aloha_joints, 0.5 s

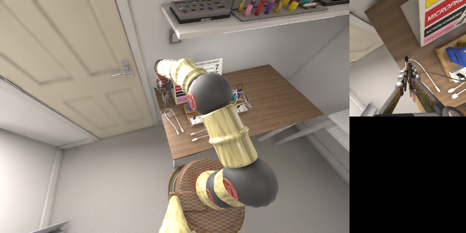R joints -25 7 50 63 0 61 -144, 590 264 131, -1 -1 -100, -18 -98 1, 1. Torso joints 120. Base. Camera 44 195 815, 51 0 -86, 1 -100 0
[-0.442, 0.124, 0.865, 1.103, -0.006, 1.057, -2.513, 0.01, 0.120, 0.000, 0.000, 0.000]

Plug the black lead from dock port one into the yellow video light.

[-0.434, 0.293, 0.853, 1.002, -0.008, 0.992, -2.706, 0.00, 0.120, 0.000, 0.000, 0.000]
